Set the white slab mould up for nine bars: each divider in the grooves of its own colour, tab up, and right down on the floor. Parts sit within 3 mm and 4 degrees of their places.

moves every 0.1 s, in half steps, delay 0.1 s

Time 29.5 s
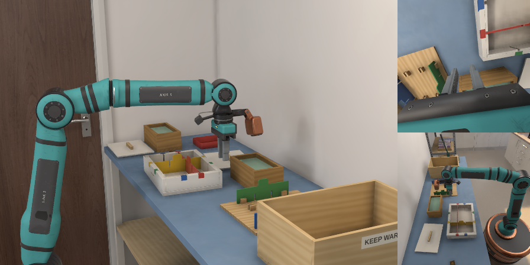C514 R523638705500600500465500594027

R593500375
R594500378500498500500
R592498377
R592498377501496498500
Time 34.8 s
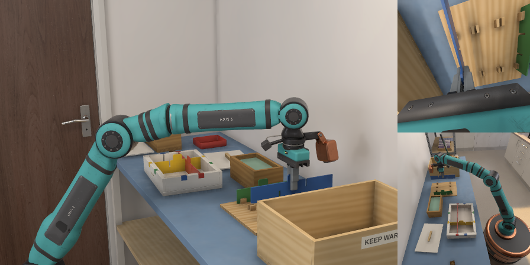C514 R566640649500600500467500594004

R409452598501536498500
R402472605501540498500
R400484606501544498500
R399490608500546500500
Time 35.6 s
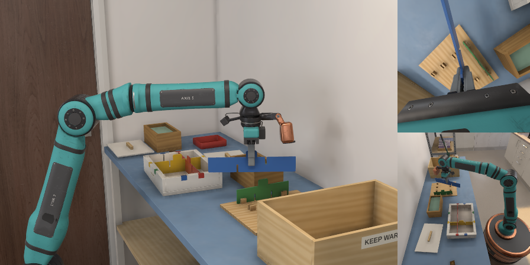C514 R537633681501600499514500599004

R406496601501550498500
R406498600500550500500
R407498598500550500500
R407498598500550500500
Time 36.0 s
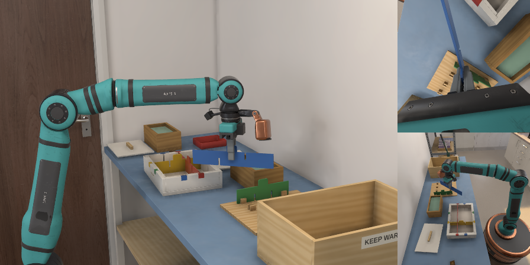C514 R522634697502600499541500591004

R406496600501550498500
R406496601501550498500
R404496601500550500500
R403498603500550500500
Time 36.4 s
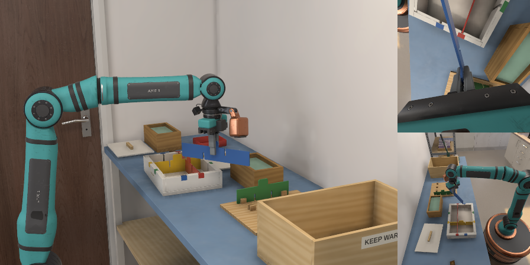C514 R508633713502600498564500577004

R401498604500548500500
R401498604500548500500
R400502606502546501500
R400504606502546501500
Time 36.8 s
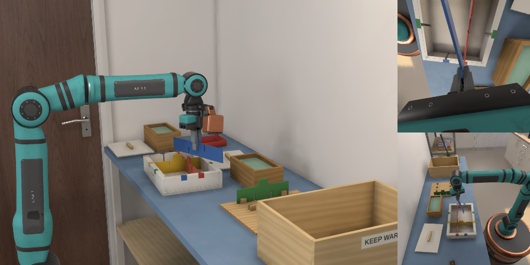C514 R492634730502600497582500557004

R403510603502542501500
R406516600500538500500
R418522586500532500500
R437528567500522500500
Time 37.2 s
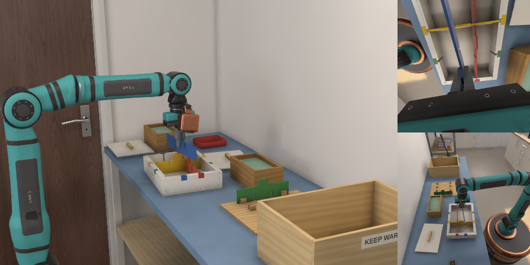C514 R478636746502600496593500537004

R458528542502514501500
R477524522
R489518509
R495512503
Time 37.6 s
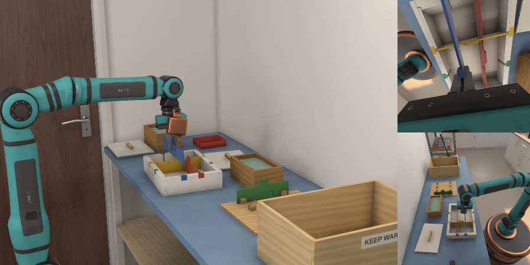C514 R473641751501600497595500531004

hold
hold
hold
hold
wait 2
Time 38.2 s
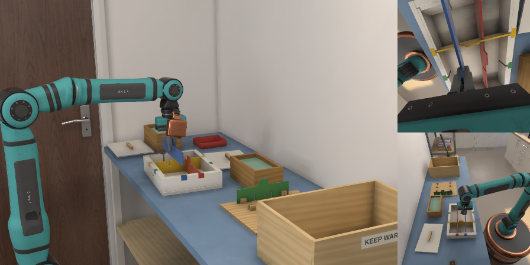C514 R472642752501600497595500531004

R499498496
hold
hold
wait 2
R497510497
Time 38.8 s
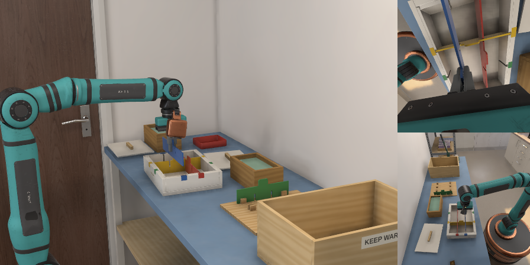C514 R473642751501600497595500531004

R497520497
R497528497
R496530499
R498526499
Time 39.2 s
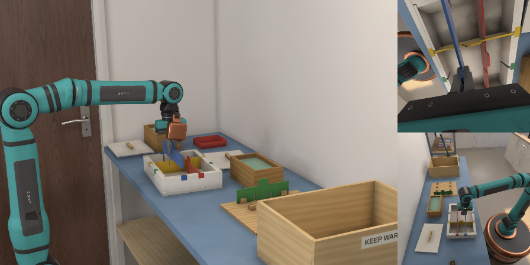C514 R472646751501600497595500531004

R498522499
R498514501
R496508505
R496506505502500501500
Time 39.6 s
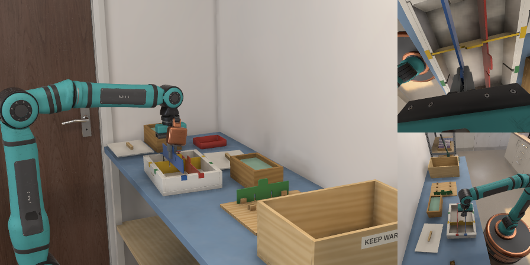C514 R472649751501600497595500531004

R498508501
R499514498504500501500
R499522498504500501500
R499530496506500502500
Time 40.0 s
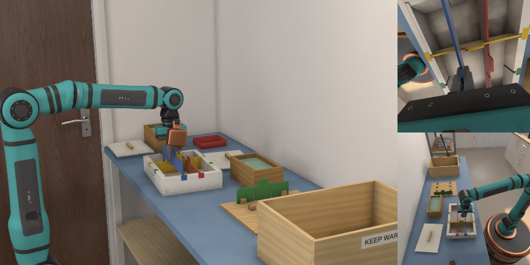C514 R472651752501600498595500531004

R499536496
R499540496
R499540498
R497536497
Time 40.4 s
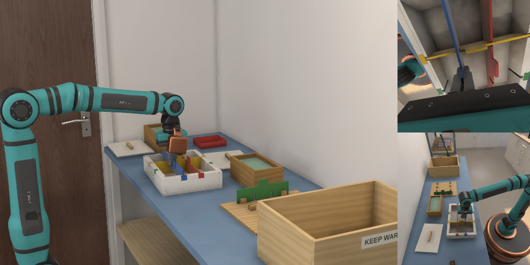C514 R472659751500600500595500531004

R499528498
hold
R498508499
R498502499
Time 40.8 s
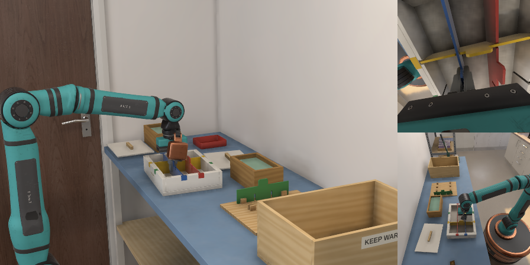C514 R472661751500600500595500531004

hold
hold
R498498499
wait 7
R499498498500500500524
hold
hold
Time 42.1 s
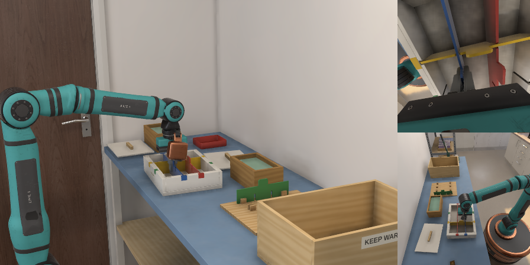C514 R472661751500600500595500531018

hold
R498490499
R498466499
R501438498
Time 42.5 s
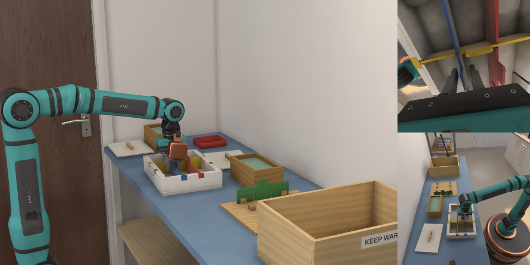C514 R472660751500600500595500531028

R510406488500494500500
R528392475500486500500
R555402454500472500500
R582424434500458500500
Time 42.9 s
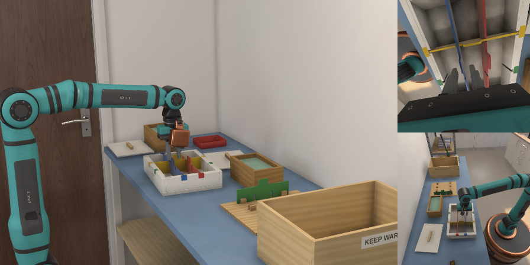C514 R476645748500600500593500537028

R601450419500446500500
R609468411500436500500
R614482409500430500500
R615490407500426500500
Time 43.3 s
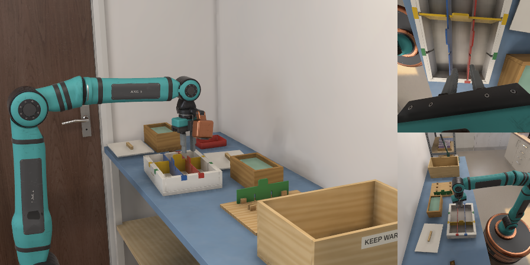C514 R493639736500600500576500564028

R615496407498422499500
R615498407499422498500
R615500407499420498500
R615500407501420498500
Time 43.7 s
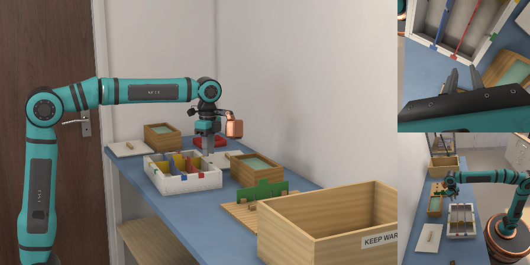C514 R511638721500600500543500590028

R617500407501420498500
R617502407500422500500
R617502407500426500500
R614506409498428499500
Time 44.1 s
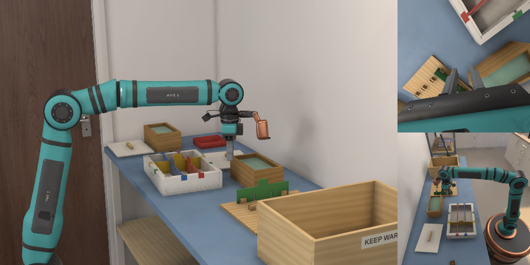C514 R530639707499600500501500600028

R611510412499434498500
R601514417499442498500
R583518431501456498500
R561522449500468500500
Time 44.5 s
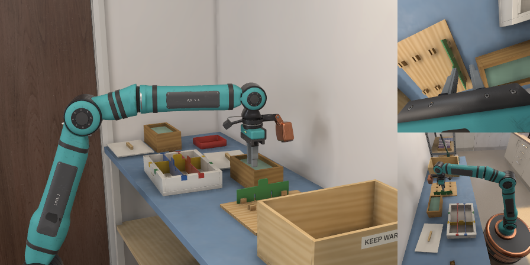C514 R548641693500600500466500594028

R536522469
R517518486
R506512495
R500506500
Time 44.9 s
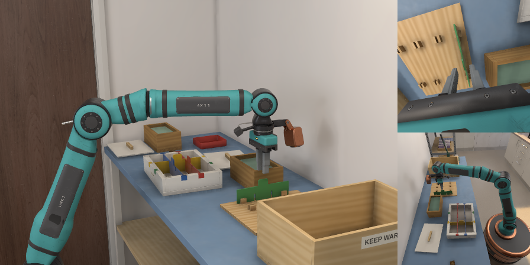C514 R551644690499600500461500592028

hold
hold
R498500499
hold
hold
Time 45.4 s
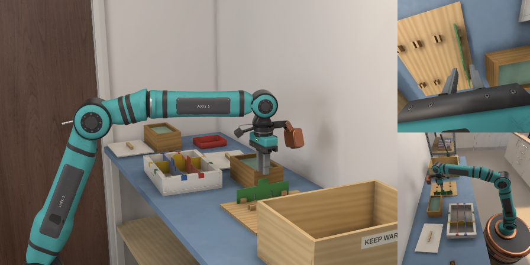C514 R551645690500600500461500592028

hold
hold
hold
R498496501
R497496503
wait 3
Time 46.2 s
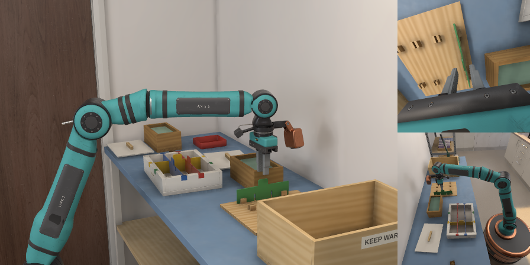C514 R551645690500600500461500592028

R498502499
R498524499
R498550499
R498572501
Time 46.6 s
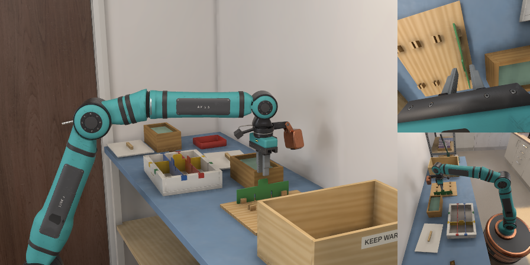C514 R551648690500600500461500592028

R499580502
R498570501
R498554499
R498532499
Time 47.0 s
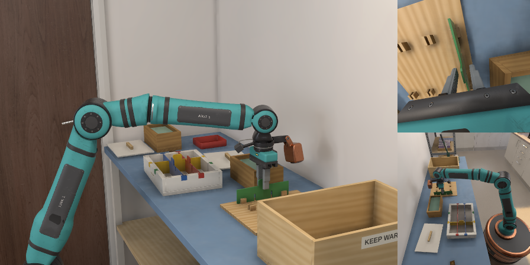C514 R551660690500600500461500592028

R498518499
hold
hold
hold
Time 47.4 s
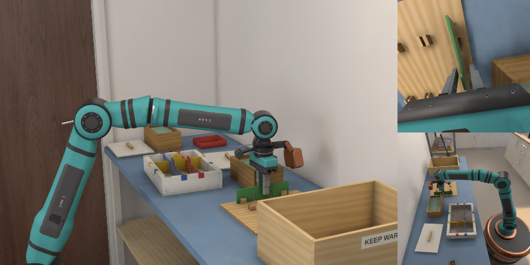C514 R551662690500600500461500592028

hold
R498498501500500500472
hold
hold
hold
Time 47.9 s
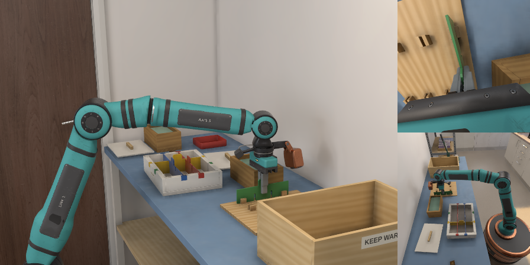C514 R551662690500600500461500592003

R498482499
R498452499
R496414501
R493380504501500498500
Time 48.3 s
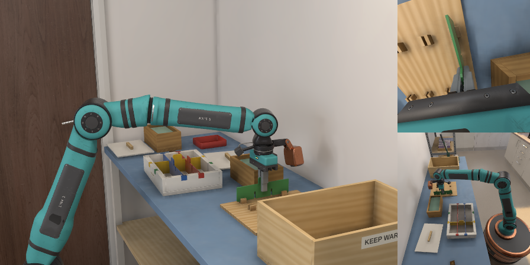C514 R551657690500600500461500592003

R474372517
R447382539501502498500
R419408562
R398434578501504498500
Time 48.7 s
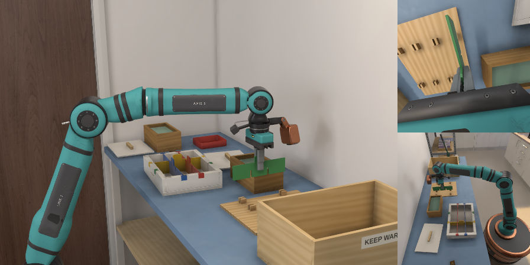C514 R545639695501600500462500592003

R387458588
R379476592501504498500
R377486593502504499500
R377492593502506499500
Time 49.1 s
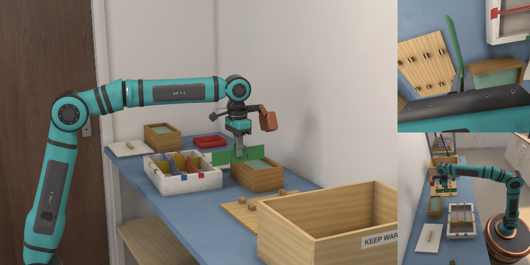C514 R527634709502600500464501593003

R377496593502506499500
R377498593
R377500591502504499500
R377504591503504497500
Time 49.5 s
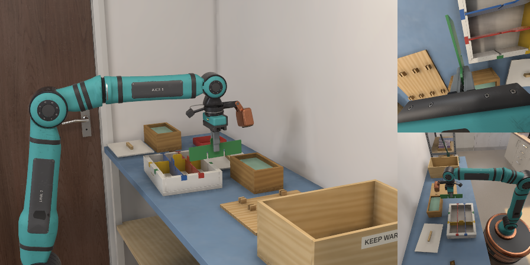C514 R506634726503600501466500594003

R380510590
R383516586501504498500
R399522574
R422528558502504501500
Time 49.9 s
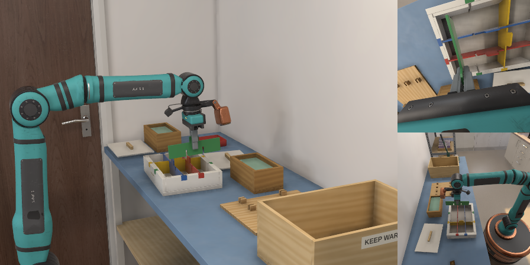C514 R490636738504600501468501595003

R448530537502502501500
R472526519
R487520509
R495512503
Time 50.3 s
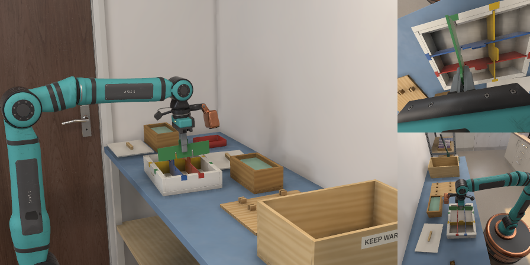C514 R484641743504600501469500595003

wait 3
R499498498
hold
hold
R499498496
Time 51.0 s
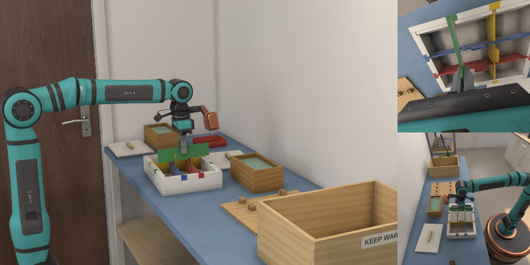C514 R484642743504600501469500595003

hold
hold
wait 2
R498510499
R498522499
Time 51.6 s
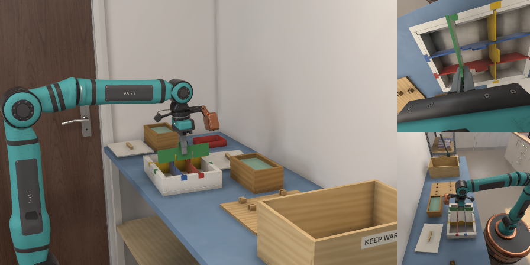C514 R484642743504600501469500595003

R498530499
R498530499
R498526499
R499520498
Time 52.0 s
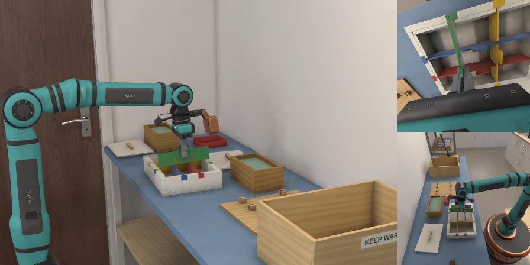C514 R484647743504600501469500595003

R497514497
R493510496
R493508496
R494508498499500504500
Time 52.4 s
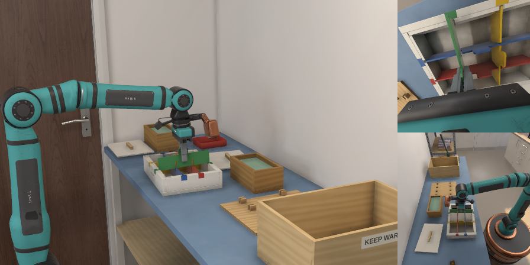C514 R483649742504600501469500595003

R498514499498500506500
R500520500498500508500
R501530498
R501536498499500504500
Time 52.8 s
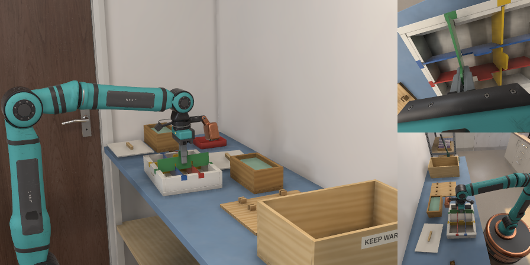C514 R483652743501600501469500595003

R501540498
R501540498499500502500
R499536498
R499528498
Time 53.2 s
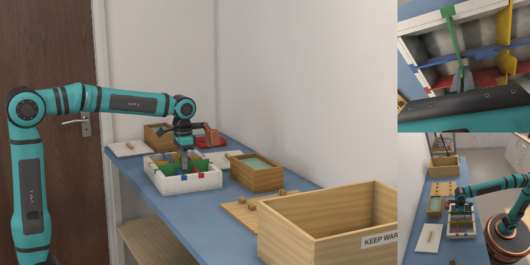C514 R484658743500600500469500595003

R499518498
hold
hold
hold
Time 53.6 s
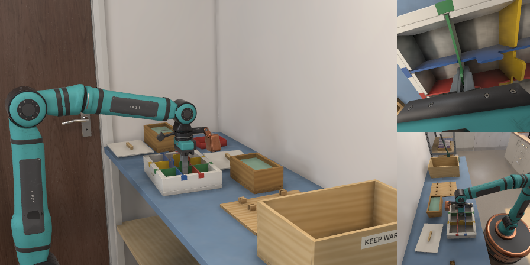C514 R484661743500600500469500595003

R499498498
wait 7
R499498498500500500540
R499498498500500500540
R498498499500500500532
hold
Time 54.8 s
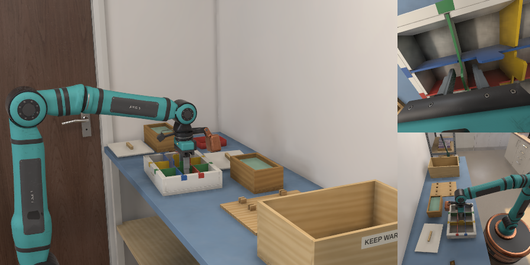C514 R484661743499600500469500595045

hold
hold
R498492499
R499472498
R497446497
